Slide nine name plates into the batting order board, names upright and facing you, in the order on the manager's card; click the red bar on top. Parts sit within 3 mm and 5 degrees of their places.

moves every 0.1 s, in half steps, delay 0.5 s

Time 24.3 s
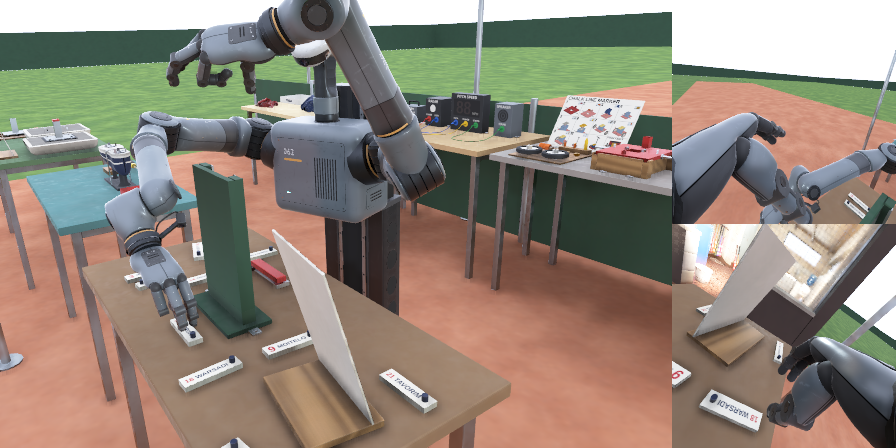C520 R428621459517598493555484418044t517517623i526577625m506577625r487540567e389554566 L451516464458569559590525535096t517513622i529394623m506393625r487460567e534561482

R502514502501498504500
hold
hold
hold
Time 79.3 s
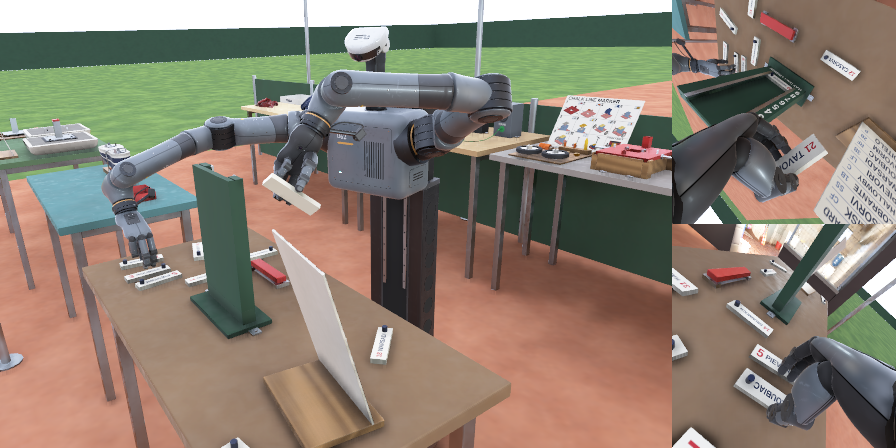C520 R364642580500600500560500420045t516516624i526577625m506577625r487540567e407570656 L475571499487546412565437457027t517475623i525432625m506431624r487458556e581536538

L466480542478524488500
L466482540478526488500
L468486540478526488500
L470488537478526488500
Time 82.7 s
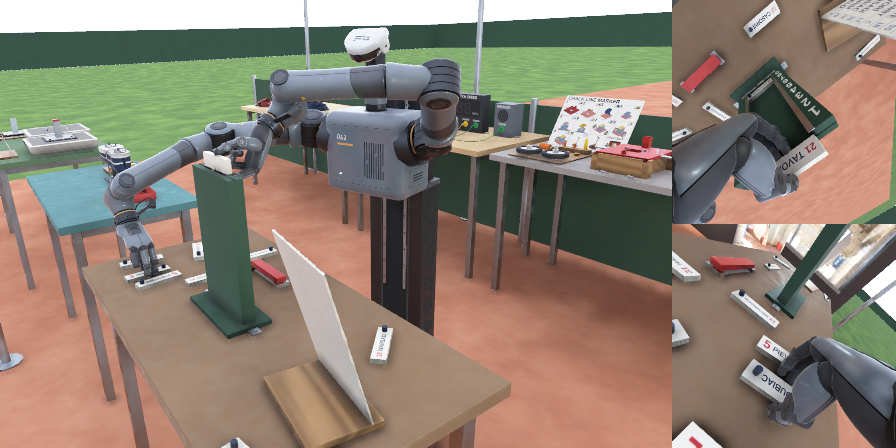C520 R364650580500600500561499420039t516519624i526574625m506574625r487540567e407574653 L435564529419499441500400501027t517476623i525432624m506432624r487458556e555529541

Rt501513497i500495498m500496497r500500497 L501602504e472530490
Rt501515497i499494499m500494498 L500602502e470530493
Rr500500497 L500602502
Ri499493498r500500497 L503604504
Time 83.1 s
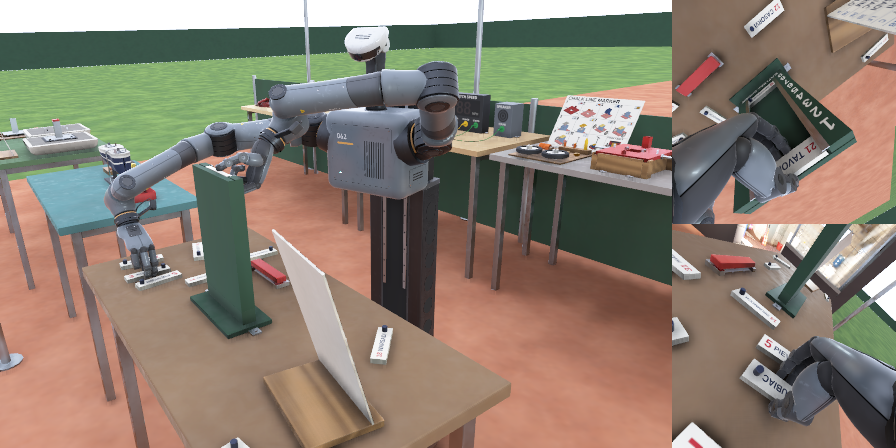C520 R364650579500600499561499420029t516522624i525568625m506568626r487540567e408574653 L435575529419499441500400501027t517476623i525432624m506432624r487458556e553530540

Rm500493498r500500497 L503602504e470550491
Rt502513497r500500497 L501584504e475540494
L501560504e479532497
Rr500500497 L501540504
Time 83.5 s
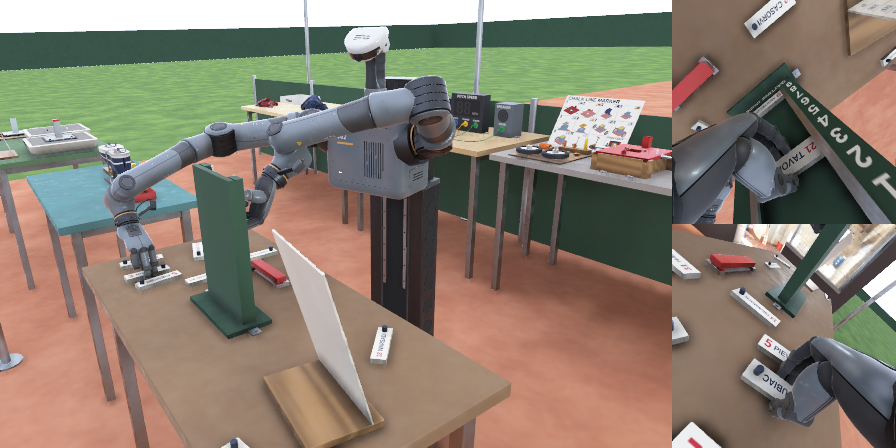C520 R364651579500600500561499420028t516524623i525568625m506568624r487540564e407575653 L435597529419499441501400501027t517476623i525432624m506432624r487458556e547537537

L501526504t500489498i500505499m500504499r500499500
L501514504t500496500i500502500m500501500
Rr500501499 Lt500501500i500499500m500499500r500501500
L500500502t500501500i500499500m500499500r500501500
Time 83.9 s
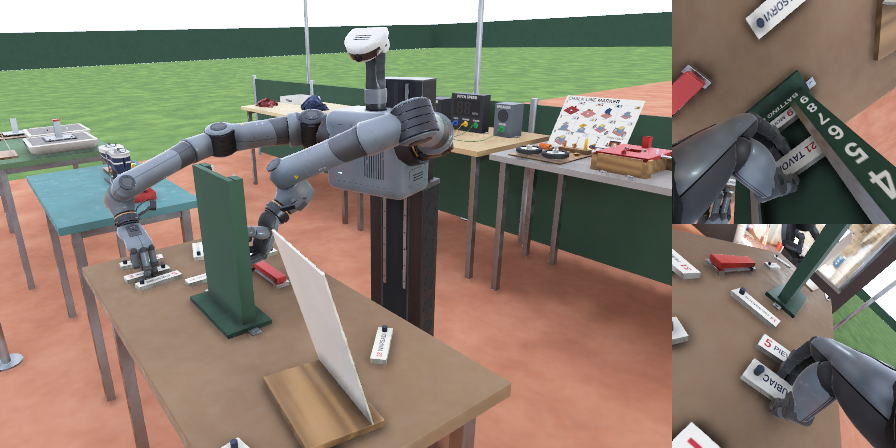C520 R364651579500600500561500420027t516524623i525568625m506568625r487540561e407574653 L435618529419499441501400501027t518476623i525432624m506432624r487458556e540548535

L500498502t500502500i500498500m500498500
Rt501513497r500501499 Li500498500m500498500
hold
hold
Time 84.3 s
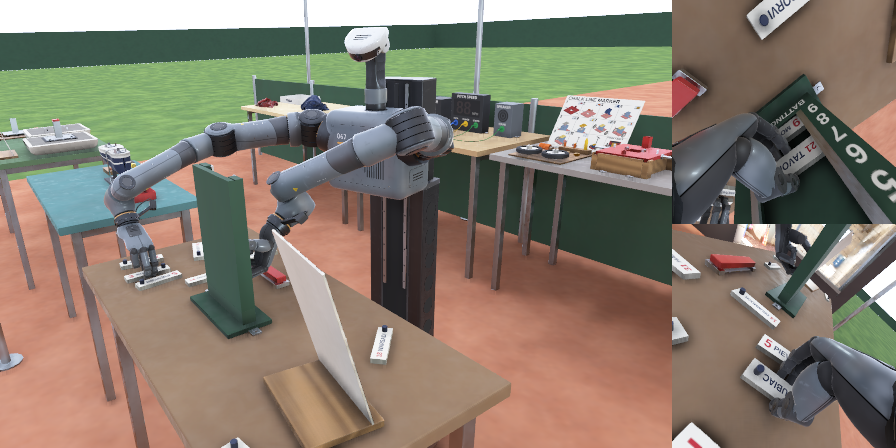C520 R364651579500600500561499420027t517524624i525568625m506568625r487540558e407575653 L435625529419499441501400501028t518476624i525432625m506432624r486457556e538552535

hold
hold
hold
L502498500
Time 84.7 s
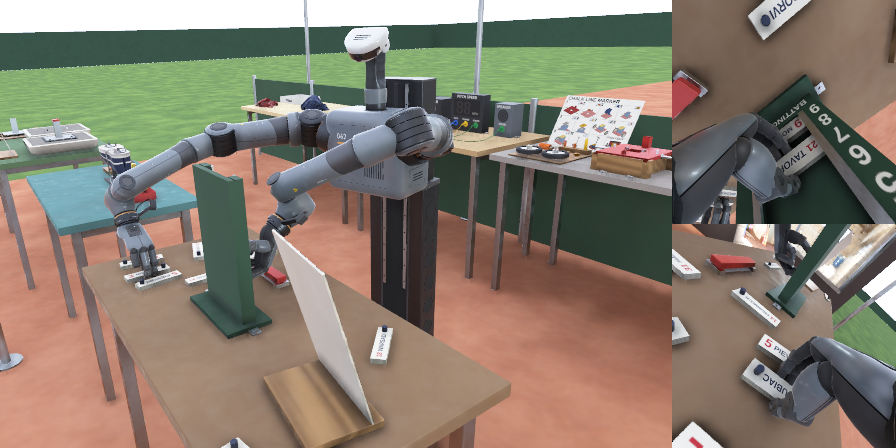C520 R364650580500600500560499420027t517524624i525568625m506568625r487542557e407575653 L435625529419499441500400501032t518478624i526429625m506430624r487458556e538552535

hold
L500498500
hold
R500490500 L502502502
R502476500 L505506503
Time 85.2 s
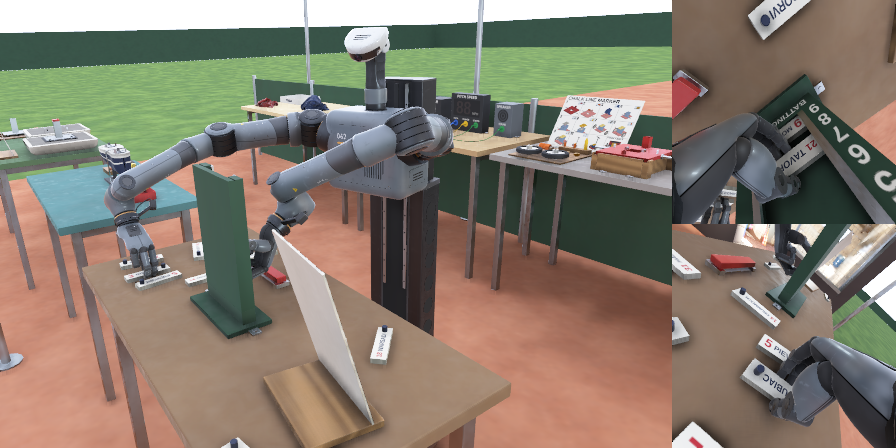C520 R364650580500600500560499420028t516524624i525568624m506568625r487542557e407575653 L435625529419499441500400501034t518479624i526428625m506429624r487458556e538552535

R507454495501498504500 L509510507
R513434492501496508500 L512512508
R518416489505492515500 L516510510
R524410488506486523500e501434530 L518506511
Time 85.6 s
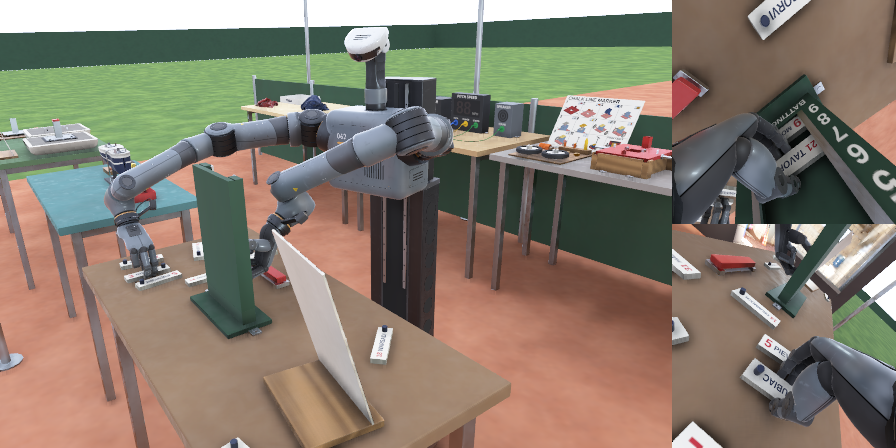C520 R364650579500600500561499420028t516524624i525568624m506568625r487542557e407575653 L435625529419499441500400501034t518479624i526428625m506429624r487458556e539552535

R528408485507484529500e505432528 L520502513502500498500t500504500i500496500m500496500r500500502
R532408483507484531500e508438523 L522494512503502493500t499505500i500495500m500495500r500501505
R534410482507484531500 L530486509504502487500m500495500r500500507
R534410482508484533500 L541482503507504479500r500501506
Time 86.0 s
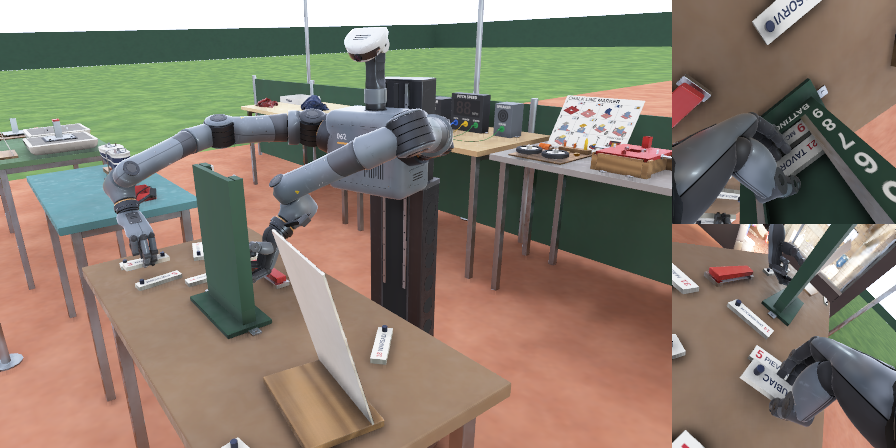C520 R366639578496600501562503422028t516524624i525568624m506568625r487542557e407569657 L437627531419499441500400502034t518479624i526428625m506429624r487458556e539553534

R536412482508482533500 L552476493508506472500i500499500r500501505
R537414482507482531500 L559472486507508468500
R539416481505482532500e514458500 L561472476509508466500r500500502e560452506
R539418479505482532500 L561474467509508466500
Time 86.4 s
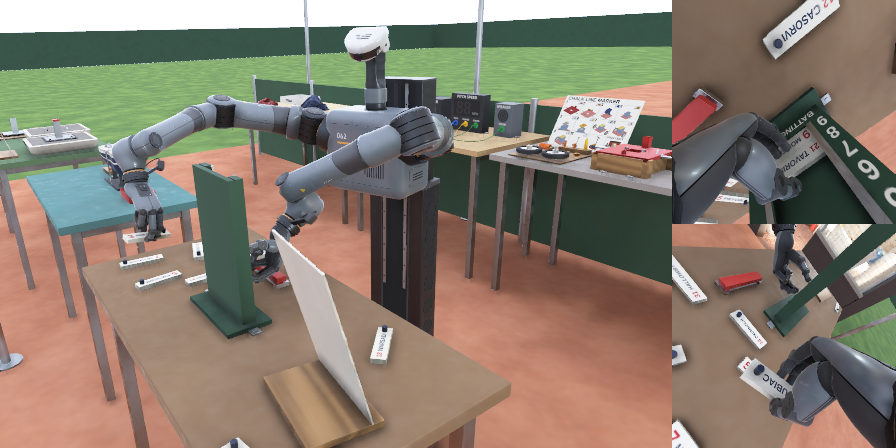C520 R371618575473596504568522430028t516524624i525568624m506568625r487542557e407555663 L442627533419503442497400500041t517482624i526425625m506425624r487459560e541552534

R541420479505482532500 L562474461507508466500r500500501
R543426479505482532500 L564478457507508466500
R545428478505482532500 L561482453509510466500
R547430478505480532500 L561486451509512466500
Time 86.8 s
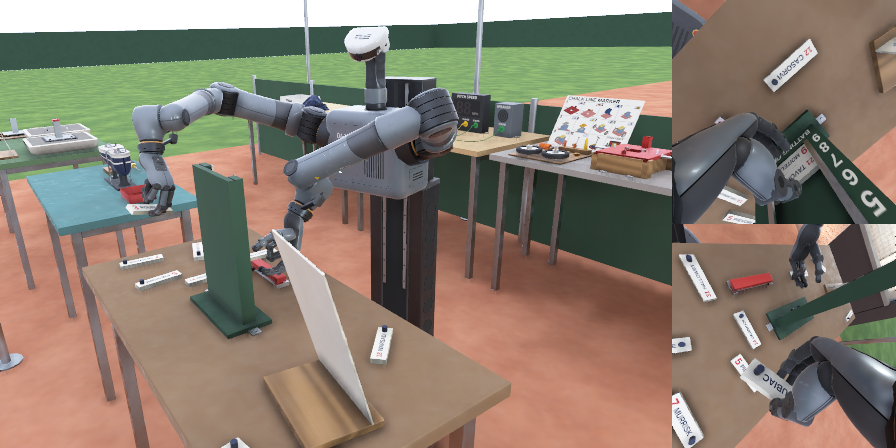C520 R378599571449586503568543441028t516524624i525568624m506568625r487542557e410545666 L454623532419524446475403495044t517484624i526423625m506423624r487460566e551543534

R549432478505480532500e518468485 L563490451507512466500
R549438478505480530500e519466483 L560492449505512467500
R551442477505480530500 L559496450505512469500
R553446475503480530500 L559500450507512468500
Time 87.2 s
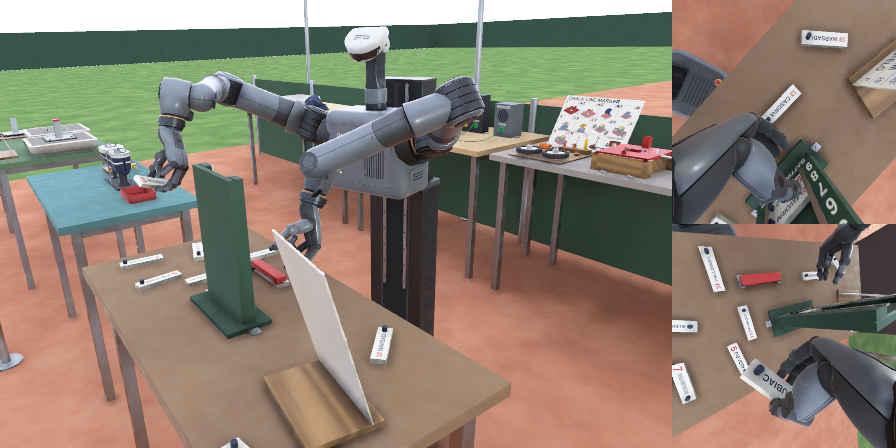C520 R387581567429571497563561452028t516524624i525568624m506568625r487542557e413538665 L468618524425547453451413491044t517484624i526423625m506423624r487460567e564537535

R555450475505478530500 L558504448507512466500
R558454472505478530500 L556506448507514468500e498500500
R560460472505478530500 L556512448507514468500
R562466471507478529500 L554514448507514468500
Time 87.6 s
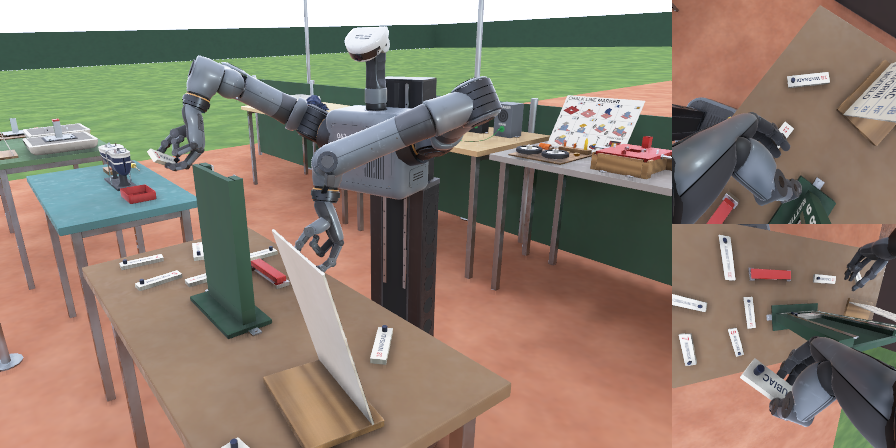C520 R397566562416552487553577463027t516524624i525568624m506568625r487542557e416531661 L482617514436567463430429492044t517484624i526423625m506423624r487460567e573538536

R562474469507478527500e525476469 L553520451507516468500
R563484467507476527500e527478469 L551526453509516470500
R567494464509476527500e526484463 L549532455509516470500
R567504462513476526500e527490457 L545536456509516470500
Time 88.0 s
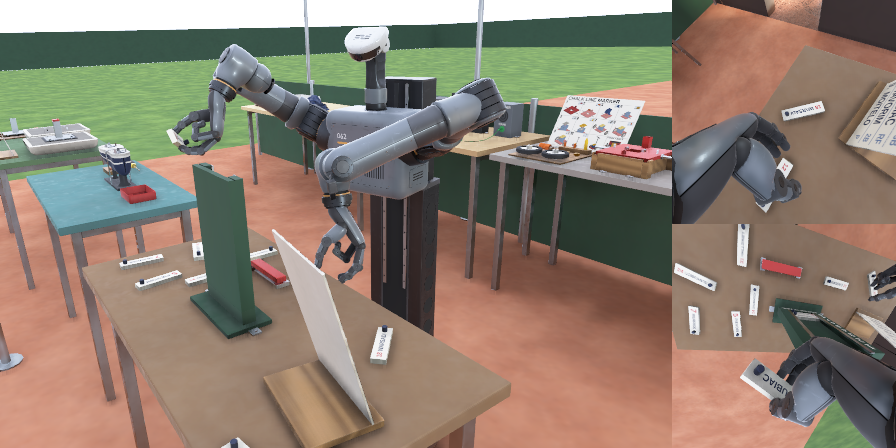C520 R409554555409532474539588474027t516524624i525568624m506568625r487542557e420526656 L496618503451583474415448497044t517484624i526423625m506423624r487460567e576539536

R564518457514476526500e530494450 L542542459509516470500
R559534452514476524500e530500446 L536548463509516470500
R545542452512480520500 L528548473510514474500
R522544460509488515500 L517542483509510480500
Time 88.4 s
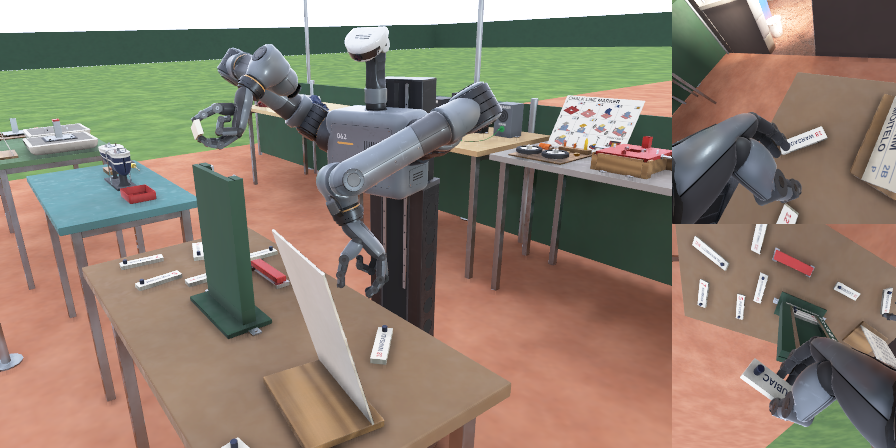C520 R424549548410514459522596484027t516524624i525568624m506568625r487542557e426521649 L508624492469594485405470504044t517484624i526423625m506423624r487460567e573541535

R503538469505494507500 L509534490506506485500
R492524479 L504526497503504491500
R490512489 L502518500501504496500
R493504497
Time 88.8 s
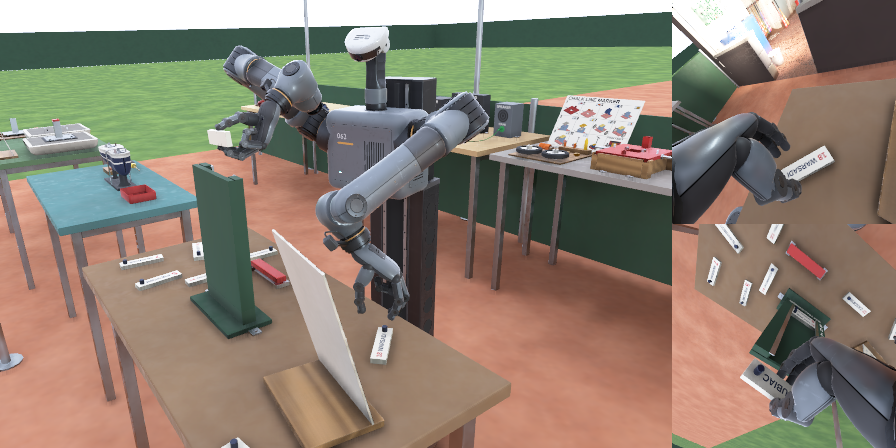C520 R438553537417502444505600497027t516524624i525568624m506568625r487542557e432520639 L517633484490599495402491515044t517484624i526423625m506423624r487460567e566546532

L500500502
hold
hold
hold
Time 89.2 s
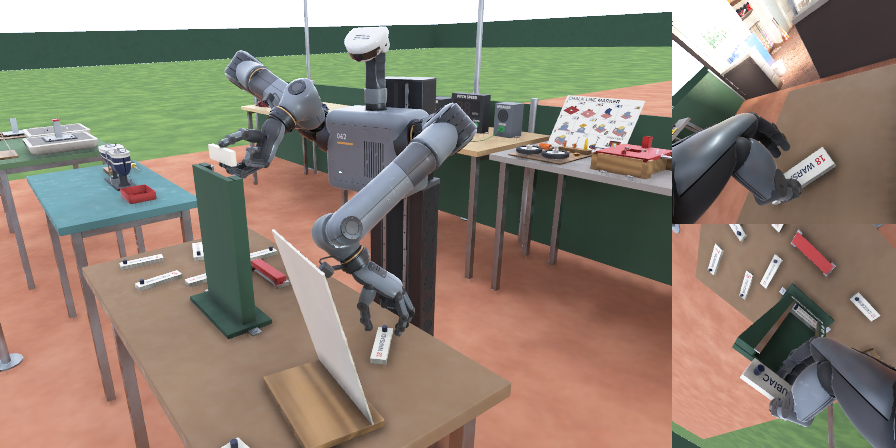C520 R438561531419500441500600500027t516524624i525568624m506568625r487542557e435523631 L520640482500600500402500519044t517484624i526423625m506423624r487460567e559551531

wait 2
R493506497500498502500 L497516505
R487512496501498504500 L493534507
R487518496 L493536505
R496518499 L496528503t500496500i500503500m500503500
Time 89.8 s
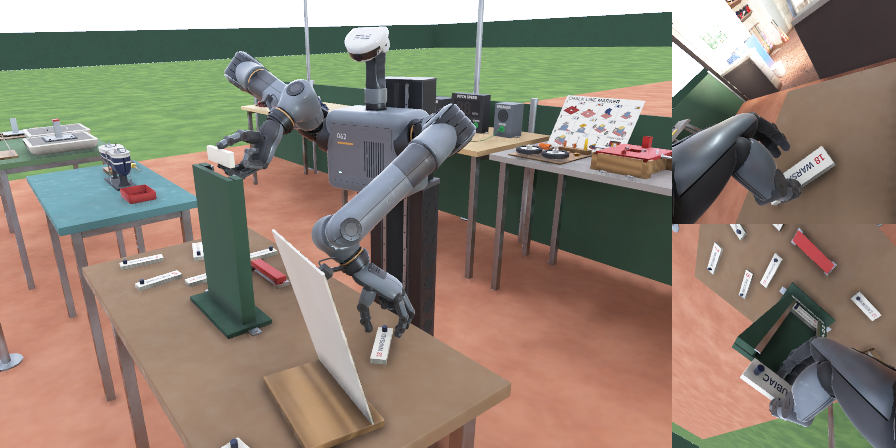C520 R438561531419500441500600500027t516524624i525568624m506568625r487542557e434524631 L520641482500600500402500520044t517484624i526423625m506423624r487460567e559552531

R500520502 L500520502t500494500i500505500m500505500
R500526502 L502512500i500505500
R500534500 L500506500t500495500i500505500m500505500
R500544500e500510490 Lt500495500i499505500m500505500
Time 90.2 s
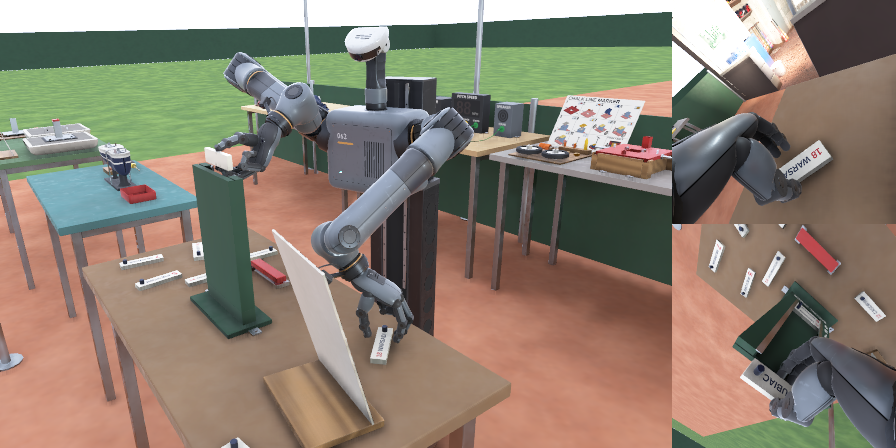C520 R436562530420499441499600500027t516524624i525568624m506568625r487542557e434524631 L519645483500600500402500520044t517484624i526423625m506423624r487460567e558554530

R500564500e501516484 Lt500495500i499505500m500505500
R500582502 Lt500499500i499506500m500505500
R500596502 Lt500495498i500502499m500501499
R500604500 Lt501489497i500504498m500503498r500500497
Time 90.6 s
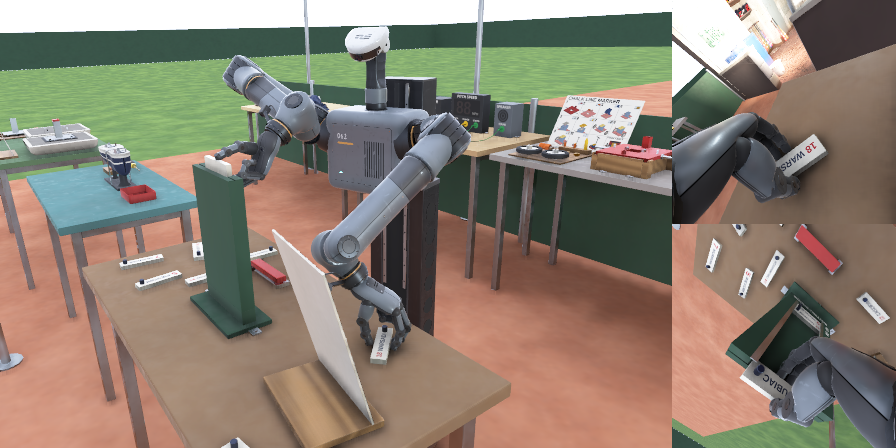C520 R436568530419499441498600500028t516524623i525567624m506567625r487542557e433526630 L519649483500600500402500520034t517479624i526428625m506428624r487460567e556556530

R500606500 Lt501483496i500504498m500504498
R500600502e501544471 Lt501486497i500506499r500500497
R500590502 Lr500500497
R500574502 Lm500506498r500500497
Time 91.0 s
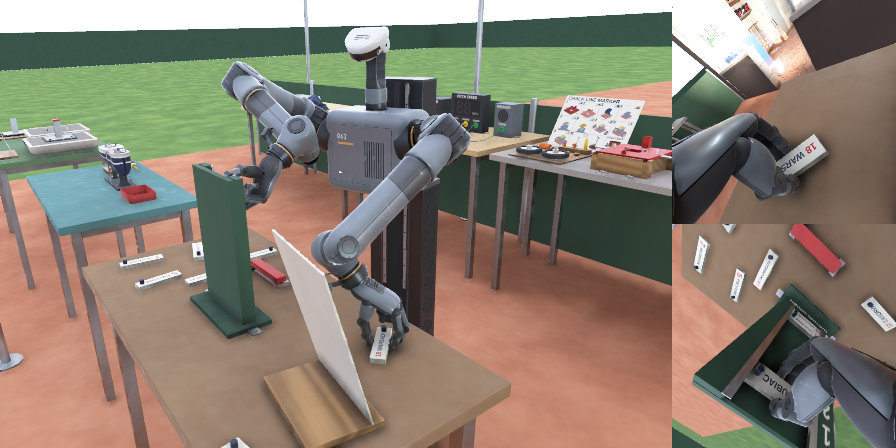C520 R436583530419499441498600500028t516524623i525567624m506567625r487542557e432530627 L519649483500600500402500520029t517478624i525432625m506432625r487460567e556556530

R500556502 Lr500500497
R500536502t501511498i500496500m500496499r500501500
R500520502t500504500i500499500m500498500r500501500 Lr500500497
R500512502t500499500i500500499m500501500r500499500
